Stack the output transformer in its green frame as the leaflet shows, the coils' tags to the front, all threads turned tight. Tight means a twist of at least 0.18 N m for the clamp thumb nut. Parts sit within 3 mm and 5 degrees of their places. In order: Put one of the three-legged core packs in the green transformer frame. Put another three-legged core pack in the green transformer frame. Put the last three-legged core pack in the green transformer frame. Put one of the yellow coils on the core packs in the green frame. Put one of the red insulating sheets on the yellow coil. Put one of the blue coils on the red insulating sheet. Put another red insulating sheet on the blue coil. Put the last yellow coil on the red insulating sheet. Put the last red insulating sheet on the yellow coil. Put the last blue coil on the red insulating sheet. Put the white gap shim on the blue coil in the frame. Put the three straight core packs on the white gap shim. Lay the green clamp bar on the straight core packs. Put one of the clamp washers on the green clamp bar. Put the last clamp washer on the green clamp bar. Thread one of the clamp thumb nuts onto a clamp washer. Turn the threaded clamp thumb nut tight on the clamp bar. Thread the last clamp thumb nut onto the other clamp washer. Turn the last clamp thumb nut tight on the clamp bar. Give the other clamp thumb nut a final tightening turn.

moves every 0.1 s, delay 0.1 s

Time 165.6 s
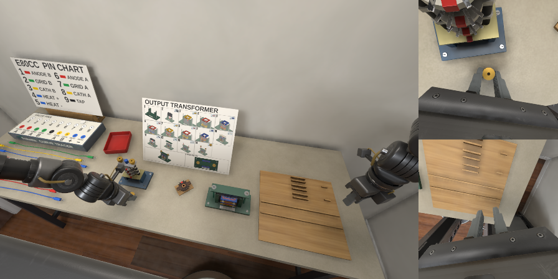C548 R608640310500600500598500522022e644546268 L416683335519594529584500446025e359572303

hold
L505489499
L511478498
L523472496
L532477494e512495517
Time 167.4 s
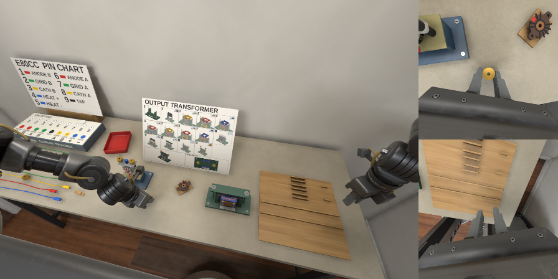C548 R608640310500600500598500522022e644546268 L435682331518594528584500446025e371577315

hold
hold
hold
hold
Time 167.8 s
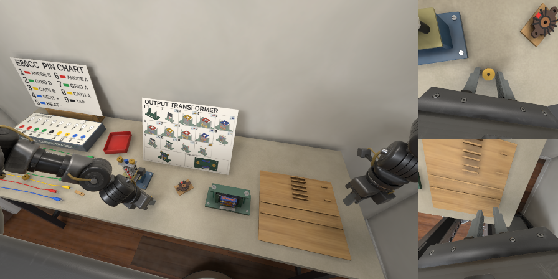C548 R608640310500600500598500522022e644546268 L435683331518594528584500446036e371578315

L500490500
L500479500
L500469501
L500467500499501500500
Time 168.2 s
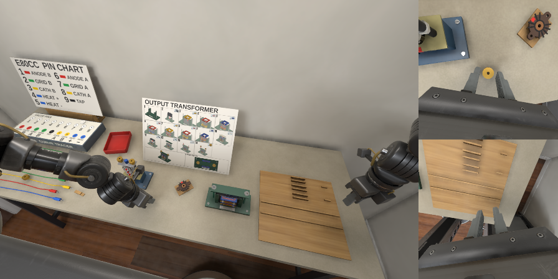C548 R608640310500600500598500522022e644546268 L435677331518594528584500446036e369574314

L502469500492507505500e510472518
L501474499485514511500e529468533
L501484500481519516500e544471542
L499493501482518517500
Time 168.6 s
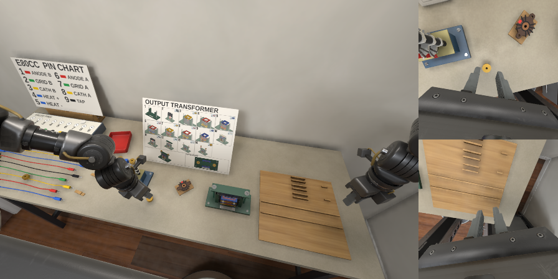C548 R608639310500600500598500522022e644546269 L436667331510599511575500434036e377563324

L499498500488512512500
hold
hold
hold
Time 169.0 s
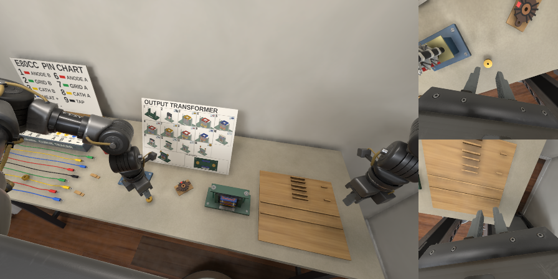C548 R608640310500600500598500522022e644546268 L435666331500600500568500426036e385561329

hold
L501504501
L501509501
L501517500
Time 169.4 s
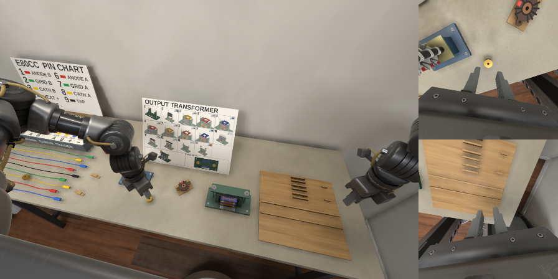C548 R608640310500600500598500522022e644546268 L435668331500600500568500426036e385562329

L500524500
L499528500
L499528500
L500525500500501500500
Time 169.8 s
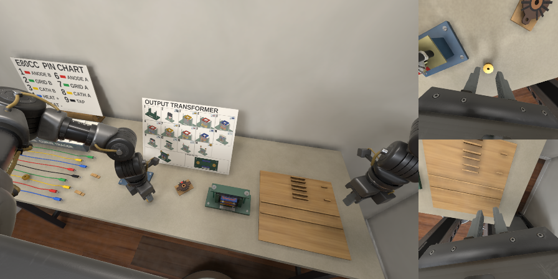C548 R608640310500600500598500522022e644546268 L435678331500600500568500426036e387569329

L501521500
L501513500500500500500
hold
L500501500
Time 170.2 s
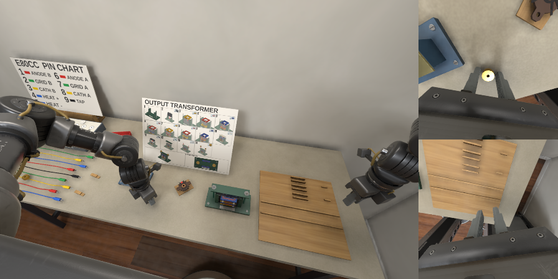C548 R608640310500600500598500522022e644546268 L435683331500600500567500426036e389573329

L500500500500500500474
hold
hold
hold
hold
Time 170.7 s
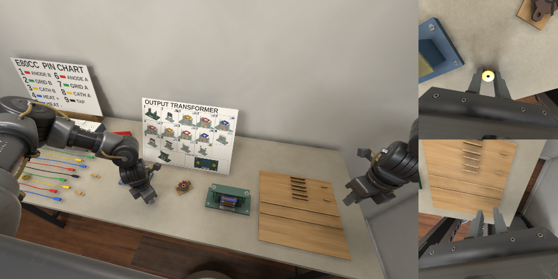C548 R608640310500600500598500522022e644546268 L435683331500600500567500426025e389573329

hold
L507488499500499500500e505491505
L517476499500498500500e511484510
L534466498500496500500e524480517
L548462497500495500500
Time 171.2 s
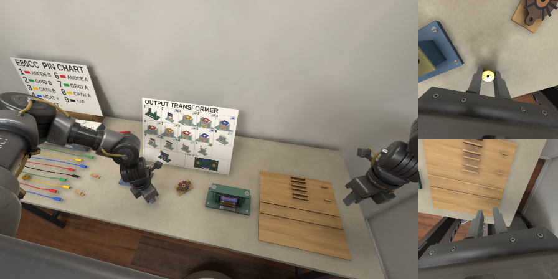C548 R608640310500600500598500522022e644546268 L440678331500600500569500427025e393569332

L557462497500494501500
L559465498500494501500
L559470497499493500500
L559474497500493500500e558486514
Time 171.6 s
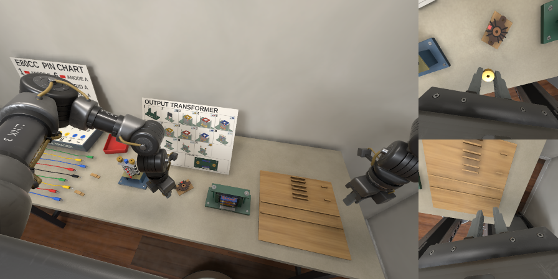C548 R608639310500600500598500522022e644546268 L460664330500600500574501433025e412562340

L559479497500493500500e558486511
L559481498500493500500e558488507
L560485497500493499500e555491503
L560487497500493500500
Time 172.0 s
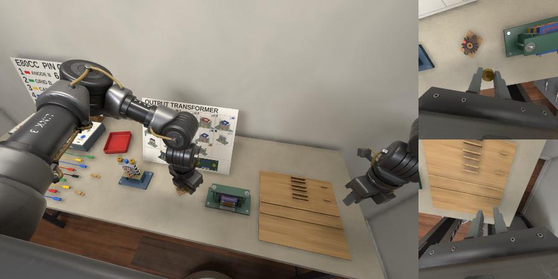C548 R608639310500600500598500522022e644546268 L483655329500600500580500441025e435558343

L559490497500493500500
L558492497500493500500
L558494497500493499500
L559497497500494499500
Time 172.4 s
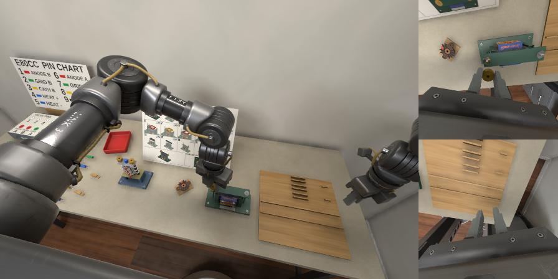C548 R608639310500600500598500522022e644545268 L506652328499600500586500448025e456557341

L558500497500494499500e554503484
L554504497501494500500e550504481
L541507498501495500500e539505483
L525510498
